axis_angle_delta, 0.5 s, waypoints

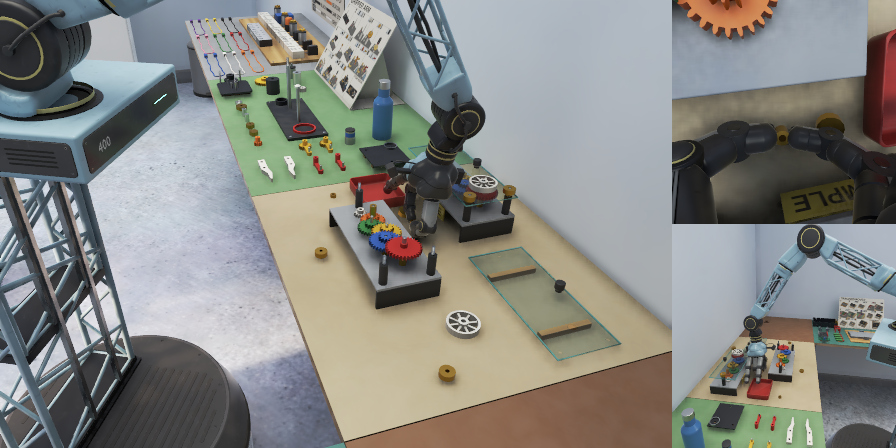R 661 242 7, -24 7 -97, -31 94 14, 9, tips 0 -18 157, 30 115 164, 0 13 159, -30 115 164. Base. Camera 669 -787 666, -14 83 -54, 99 17 0

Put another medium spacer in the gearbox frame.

position: 0.0 0.0 1.0; rotation: -0.89 0.45 0.00 0.7; gripper: 0.0; thumb: 0.0 0.5 -0.1; index: 0.0 -1.5 1.0; middle: 0.0 -0.6 -0.2; ring: 0.0 -1.6 1.0
base: 0.0 0.0 0.0
